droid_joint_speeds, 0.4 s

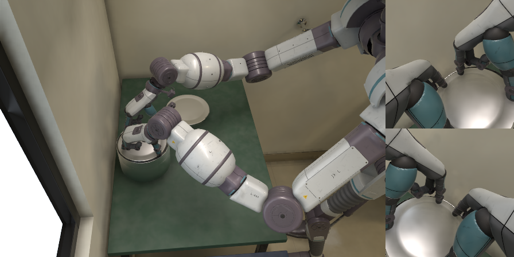R joints 63 11 -38 77 36 -72 15, 848 42 145, -6 14 -99, 92 40 0, 76, tips 21 -6 153, 21 126 154, 9 54 93. L joints 56 24 -30 89 32 -75 27, 832 138 144, -1 -16 -99, -100 8 0, 76, tips 22 7 153, 22 -126 154, 9 -54 93. Torso joints 526. Base. Camera 566 960 1141, 6 -69 -72, -100 -9 0

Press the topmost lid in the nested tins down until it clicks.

[0.02, -0.01, 0.00, -0.05, 0.03, -0.03, -0.02, 0.37, 0.004, -0.001, -0.001, 0.000, 0.000, 0.000, 0.000, 0.000, 0.000, 0.02, -0.01, 0.00, -0.05, 0.03, -0.04, -0.02, 0.38, 0.000, 0.000, 0.000, 0.000, 0.000, 0.000, 0.000, 0.000, 0.000, 0.000, 0.000, 0.000, 0.000]
